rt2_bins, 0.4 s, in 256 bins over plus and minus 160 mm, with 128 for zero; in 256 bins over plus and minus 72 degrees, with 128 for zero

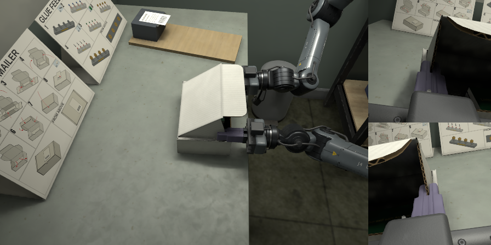R 546 -109 95, 100 -8 -5, -8 -100 1, 2. L 567 117 95, 99 -12 -2, -12 -99 -2, 2. Base. Camera 689 629 791, -2 -63 -78, -100 3 0

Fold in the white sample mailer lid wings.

0 128 128 128 128 128 128 255 129 129 131 128 125 129 252 128 128 128
